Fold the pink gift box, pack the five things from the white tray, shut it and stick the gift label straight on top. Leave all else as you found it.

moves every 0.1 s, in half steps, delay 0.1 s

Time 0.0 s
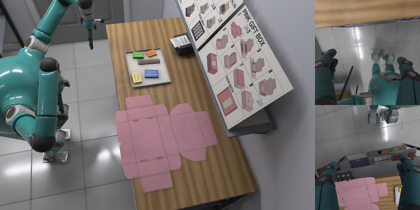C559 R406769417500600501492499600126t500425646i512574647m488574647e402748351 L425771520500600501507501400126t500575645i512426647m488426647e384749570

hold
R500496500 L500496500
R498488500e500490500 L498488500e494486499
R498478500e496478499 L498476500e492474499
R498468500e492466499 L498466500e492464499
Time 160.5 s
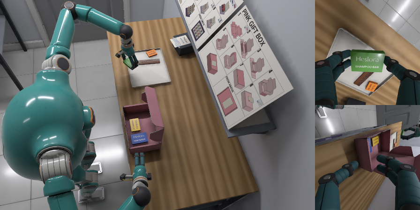C559 R500788347494562579496421562039t500471645i512527647m488528646e450767250 L478797494505600498434505575065t500541645i512459646m488459646e405729520

L496494357490532500500e568538495
L498492358490530500500e585548488
L501494362492526501500e599550479
L503500367494522501500
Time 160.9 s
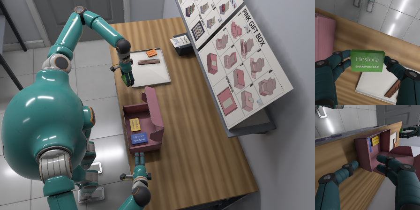C559 R500788347495562578496421562039t500471645i512527647m488528646e450767250 L476794462505599490455511589065t500541645i512459646m488459646e419737519

L507496377496518497500
L507498388498514498500
L510498392502512498500
L514500397505512497500
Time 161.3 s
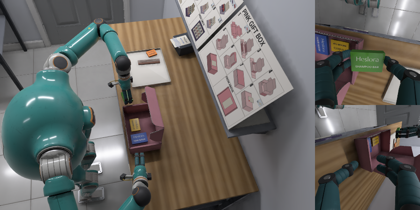C559 R500788347494562578496421562039t500471645i512527647m488528646e450767250 L477794435503599487468513594065t500541645i512459646m488459646e443747509

L517502399505510493500
L519500402508508491500
L521500402510508492500
L525502405512506492500
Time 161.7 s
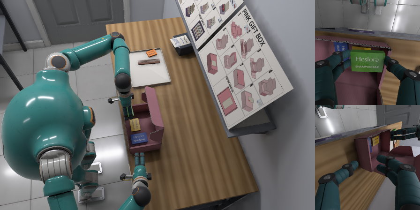C559 R500788347494562578496421562039t500471645i512527647m488528646e450767250 L481794412507599492476510597065t500541645i512459646m488459646e465750489

L528504409514504490500
L526504417514502490500
L517502450509502493500
hold
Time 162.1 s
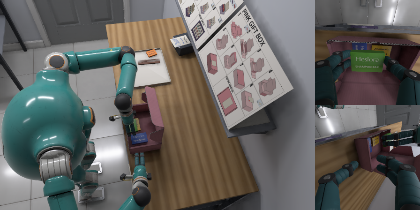C559 R500788347494562578496421562039t500471645i512527647m488528646e450767250 L487795392513599502479501598065t500541645i512459646m488459646e478748465

hold
hold
hold
hold
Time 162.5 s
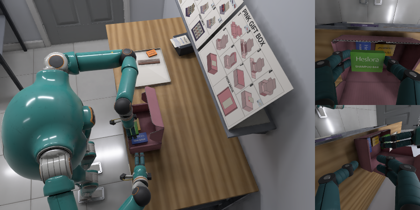C559 R500788347494562578496421562039t500471645i512527647m488528646e450767250 L488795391514599503480500598065t500541645i512459646m488459646e479747463

L514528500497500506500
L526558502496500511500
L522568502498500514500
L510562500498500512500
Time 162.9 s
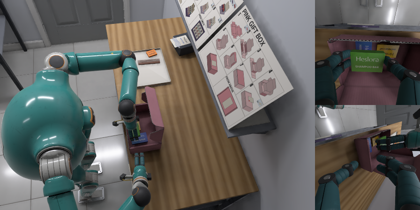C559 R500788347494562579496421562039t500471645i512527647m488528646e450767250 L491802391510600502480500598065t500541645i512459646m488459646e478751464

L504558501498500510500
L504552501497500508500
L502532500497500506500
L500510500500500502500
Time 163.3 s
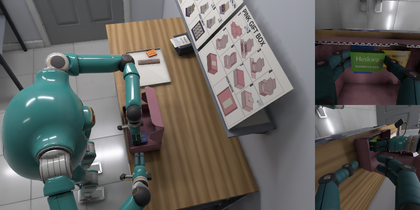C559 R500788347494562579496421562039t500471645i512527647m488528646e450767250 L492815391501600500480500598065t500541645i512459646m488459646e476759464

hold
hold
Lt500491499i500507500m500507500
Lt500497500i500502500m500502500
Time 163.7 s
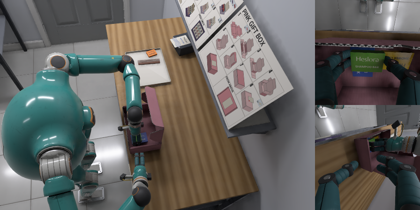C559 R500788347494562579496421562039t500471645i512527647m488528646e450767250 L492816391500600500480500598065t500541645i512459646m488459646e476760464

Lt500501500i500499500m500499500
Lt500502500i500498500m500498500
Lt500503500i500497500m500497500
Lt500504500i500496500m500496500
Lt500504500
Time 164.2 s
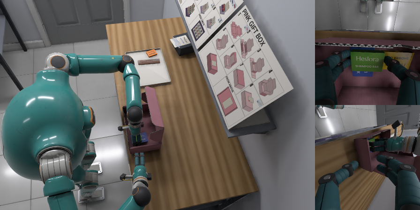C559 R500788347494562579496421562039t500471645i512527647m488528646e450767250 L492816391501600500480500598071t500544646i512456646m488456646e476760464

hold
L500494500
L498462500501500494500
L494426499502500486500e510448500
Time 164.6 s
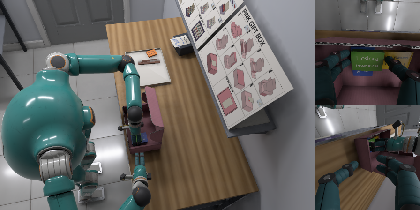C559 R500788347494562579496421561039t500471645i512527647m488528646e450767250 L492814391501600500480500598076t500547646i512454646m488454646e476760464

L482408497505500483500
L474412500505500483500
L468446519499500492500
L470478546494500501500
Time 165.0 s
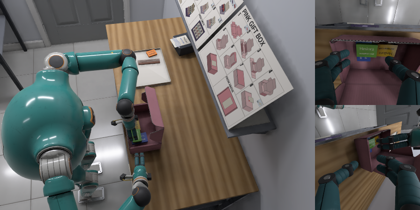C559 R500788347494562579496421561039t500471645i512527647m488528646e450767250 L488796391514599502480501598076t500547646i512454646m488454646e478748463

L470496590488500508500
L470498629486500512500
L470498653484498511500
L472500660484498511500
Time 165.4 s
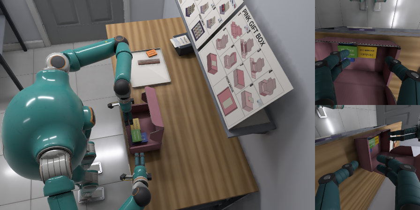C559 R500788347494562579496421561039t500471645i512527647m488528646e450767250 L481794413508599493480509598076t500547646i512454646m488454646e468749485

L478500648490498508500
L487500634495498505500
L495502621500498502500
L500502616
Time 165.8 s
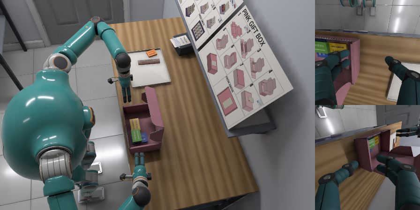C559 R500788347494562579496421561039t500471645i512527647m488528646e450767250 L477794445503599486478515596076t500547646i512454646m488454646e437745513

L505502612502496500500e412456527
L509504611502494500500
L514504610504496499500
L518504609504496499500
